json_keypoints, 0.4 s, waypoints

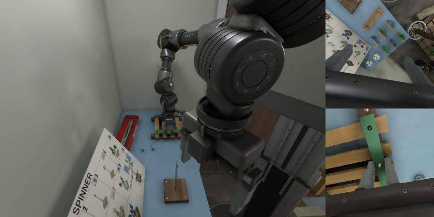R 178 -518 57, 0 0 -100, 52 85 0, 21. L 457 -9 423, 0 0 -100, 0 100 0, 110. Base. Camera 628 102 687, -47 -71 -53, -83 56 -1
{"right": {"points": [178.2, -517.8, 176.5, 166.8, -535.3, 56.6, 188.5, -500.1, 56.5]}, "left": {"points": [457.5, -8.9, 543.4, 457.4, 56.2, 423.4, 457.4, -73.8, 423.3]}, "base": [0.0, 0.0, 0.000]}

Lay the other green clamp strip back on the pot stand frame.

{"right": {"points": [177.4, -517.9, 170.7, 171.6, -526.5, 50.8, 182.2, -509.2, 50.7]}, "left": {"points": [457.4, -8.7, 543.4, 457.3, 56.3, 423.4, 457.3, -73.7, 423.4]}, "base": [-0.1, 0.0, 0.000]}
